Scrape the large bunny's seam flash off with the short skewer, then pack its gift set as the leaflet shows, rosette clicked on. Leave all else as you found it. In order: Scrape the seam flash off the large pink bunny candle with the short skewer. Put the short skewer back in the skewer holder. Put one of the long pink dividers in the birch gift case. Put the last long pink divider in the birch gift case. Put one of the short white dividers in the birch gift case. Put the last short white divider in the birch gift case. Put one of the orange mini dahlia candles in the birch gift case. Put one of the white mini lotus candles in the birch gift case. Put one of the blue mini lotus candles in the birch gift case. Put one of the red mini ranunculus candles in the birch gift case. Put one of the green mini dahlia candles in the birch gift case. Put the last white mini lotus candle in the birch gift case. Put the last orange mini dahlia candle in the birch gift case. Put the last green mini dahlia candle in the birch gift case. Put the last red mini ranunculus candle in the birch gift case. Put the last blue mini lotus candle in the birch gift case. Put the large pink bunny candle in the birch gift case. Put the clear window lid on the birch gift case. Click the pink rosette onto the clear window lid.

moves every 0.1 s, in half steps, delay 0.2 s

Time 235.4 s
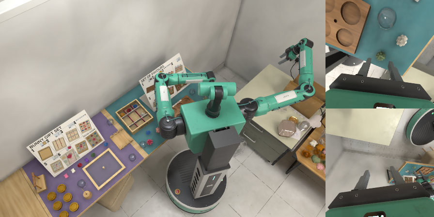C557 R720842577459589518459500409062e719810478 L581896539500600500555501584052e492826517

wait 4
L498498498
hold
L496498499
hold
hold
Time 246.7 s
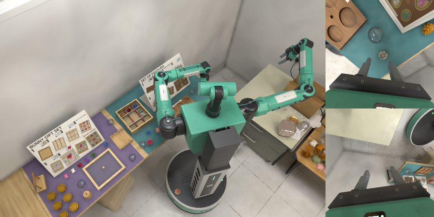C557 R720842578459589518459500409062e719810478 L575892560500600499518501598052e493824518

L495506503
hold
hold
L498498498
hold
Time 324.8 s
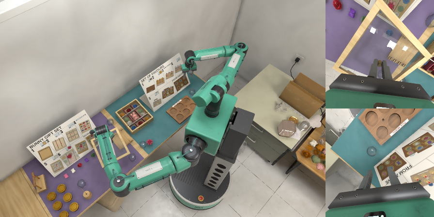C557 R544867563500600500402500481045e637813576 L402876424500600500557500582013e439811339

L520496539500540500500
L520496537500542500500
L520496539500542500500
L520498539500540500500
L520498539502540500500
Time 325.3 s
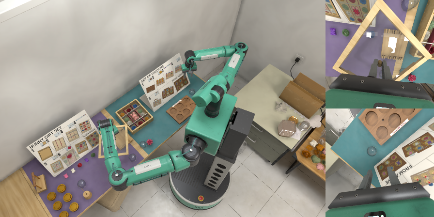C557 R544867563500600500402500481045e637813576 L408876435500600500586500550013e437812347

L520498539502542500500e490498533
L520496537500542500500e491494537
L520496537500542500500e492498539
R502498498 L520496539500542500500e493502536
L522498538502540500500e494502538
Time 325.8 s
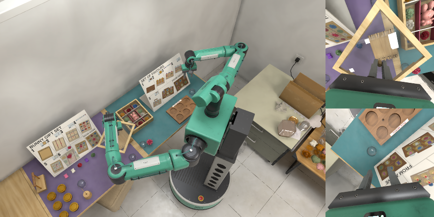C557 R544867563500600500402500481045e637813576 L413876446500600500599500514013e434811356

L520498539502540500500
L520498537500542500500
L520498537500542500500
L520496539500542500500
L520496539502542502500
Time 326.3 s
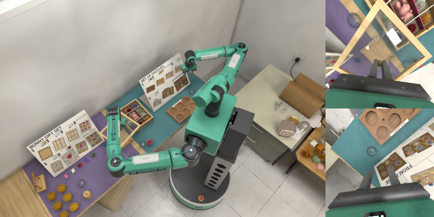C557 R544867563500600500402500481045e637813576 L417876456500600500598500479013e433812365

L520496537502540502500
L520498537500540500500e496494542
L520498539500542500500
L520496539500542500500
L520496537502540500500
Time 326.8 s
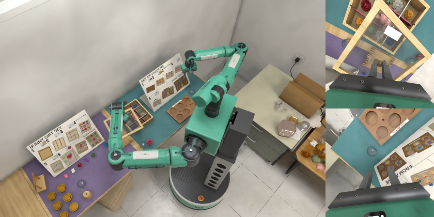C557 R544867563500600500402500481045e637813576 L422876467500600500582500443013e432811376

L520496537502540500500
L520498537500542500500
L520498537500542500500
L522498538502542500500
L520496537502540500500e505500544
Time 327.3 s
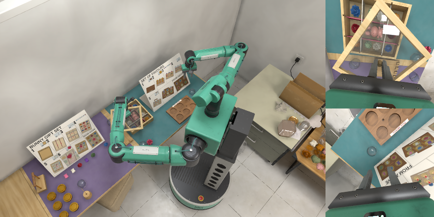C557 R544867563500600500402500481045e637813576 L427876478500600500554500416013e433813386

L519498535500540502500e506498540
L519500535500540502500e507498543
L517506531500542500500
L516508529502542500500
L515514525502542500500
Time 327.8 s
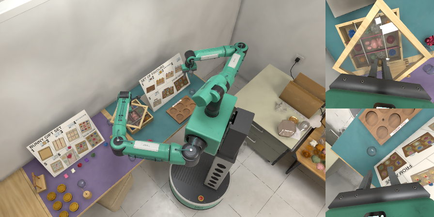C557 R544867563500600500402500481045e637813576 L433877489500600500515500401013e434813396

L513520522500540500500
L510526516500540500500
L509528514502540500500
L508526509502534500500e505514515
Re495502503 L505520505500524500500e506508517
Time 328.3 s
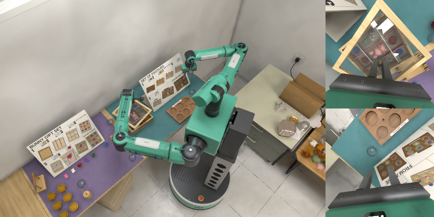C557 R544867563500600500402500481045e637813576 L435882495500600500480500402013e436817402

L502510502500512500500e504504507
Re494504501
hold
hold
hold
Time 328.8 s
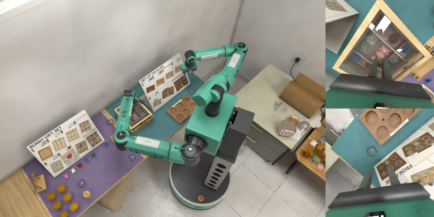C557 R544867563500600500402500481045e637813576 L436887496501600500465500406013e436819404

L502496498500502500500
hold
hold
hold
hold
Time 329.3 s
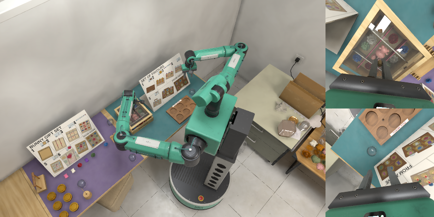C557 R544867563500600500402500481045e637813576 L436886496501600500465500406013e436819404

L499498496
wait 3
L503506495
L505516495500500502500
L505520495
L504518497
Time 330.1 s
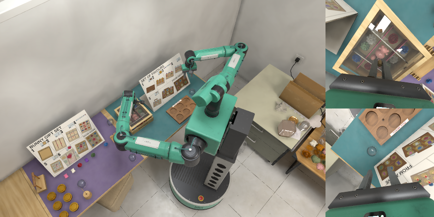C557 R544867563500600500402500481045e637813576 L437889496500600500465500406013e436820403

L504514497
L504510497
L502508498
L502508498
hold
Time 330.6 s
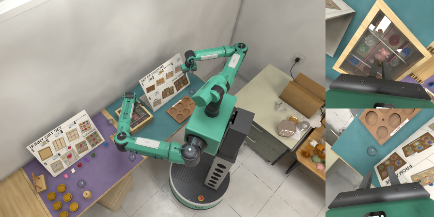C557 R544867563500600500402500481045e637813576 L437893496500600500465500406013e437822404

L501500496
hold
hold
L499500496500500500517
Le501494504
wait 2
